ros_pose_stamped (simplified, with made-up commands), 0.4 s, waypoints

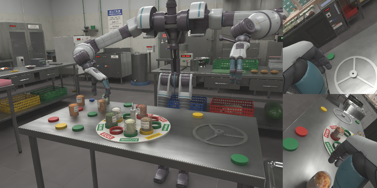R 562 -312 112, 0 0 -100, 17 98 0, 79, tips 21 8 153, 29 107 155, 6 107 154. L 578 441 247, 1 0 -100, -100 -1 -1, 75, tips 21 -10 153, 30 -106 155, 6 -106 155. Base. Camera 1666 423 445, -89 -37 -25, -38 92 -3
right_pose: {position: {x: 0.5625, y: -0.3124, z: 0.1116}, orientation: {x: 0.087, y: 0.996, z: -0.002, w: 0.002}}
right_gripper: {position: 0.0789}
right_thumb: {thumb_x: 0.0213, thumb_y: 0.0080, thumb_z: 0.1532}
right_index: {index_x: 0.0294, index_y: 0.1071, index_z: 0.1547}
right_middle: {middle_x: 0.0060, middle_y: 0.1075, middle_z: 0.1542}
left_pose: {position: {x: 0.5779, y: 0.4405, z: 0.2474}, orientation: {x: -0.709, y: 0.705, z: -0.004, w: 0.002}}
left_gripper: {position: 0.0751}
left_thumb: {thumb_x: 0.0214, thumb_y: -0.0101, thumb_z: 0.1532}
left_index: {index_x: 0.0302, index_y: -0.1056, index_z: 0.1547}
left_middle: {middle_x: 0.0056, middle_y: -0.1057, middle_z: 0.1548}
base: {forward: 0.0000, left: 0.0000, turn_left: 0.000}

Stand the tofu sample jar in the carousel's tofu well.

right_pose: {position: {x: 0.5599, y: -0.3129, z: 0.0749}, orientation: {x: 0.087, y: 0.996, z: -0.002, w: 0.002}}
right_gripper: {position: 0.0632}
right_thumb: {thumb_x: 0.0214, thumb_y: 0.0153, thumb_z: 0.1532}
right_index: {index_x: 0.0294, index_y: 0.0984, index_z: 0.1547}
right_middle: {middle_x: 0.0060, middle_y: 0.0988, middle_z: 0.1542}
left_pose: {position: {x: 0.5780, y: 0.4403, z: 0.2470}, orientation: {x: -0.709, y: 0.705, z: -0.003, w: 0.002}}
left_gripper: {position: 0.0756}
left_thumb: {thumb_x: 0.0208, thumb_y: -0.0099, thumb_z: 0.1532}
left_index: {index_x: 0.0301, index_y: -0.1063, index_z: 0.1546}
left_middle: {middle_x: 0.0056, middle_y: -0.1059, middle_z: 0.1549}
